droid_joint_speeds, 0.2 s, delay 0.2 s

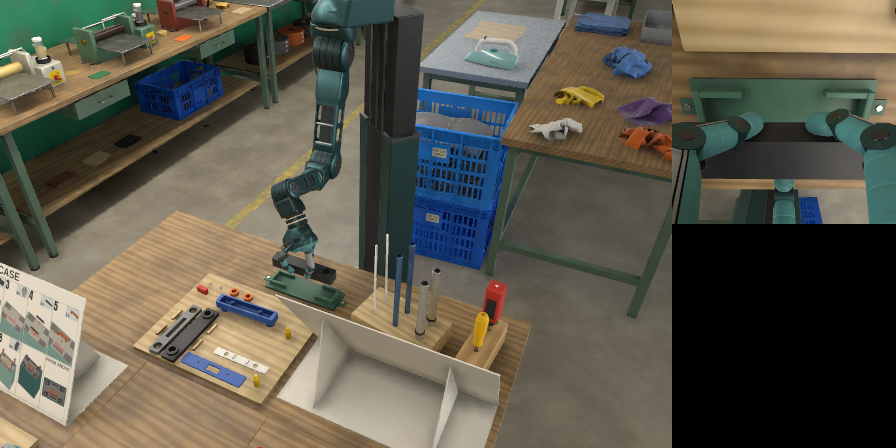R joints -42 7 100 33 -84 126, 314 295 96, 1 0 -100, 17 -98 0, 48, tips 0 -29 152, 26 15 151, -32 19 153. Torso joints 684. Base. Camera 702 1497 1166, -31 -75 -59, -92 40 -2

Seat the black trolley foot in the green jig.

[-0.02, -0.02, 0.05, -0.02, 0.00, 0.02, 0.78, 0.000, 0.000, 0.000, 0.000, 0.000, 0.000, 0.000, 0.000, 0.000, 0.000, 0.003, 0.000, 0.00]
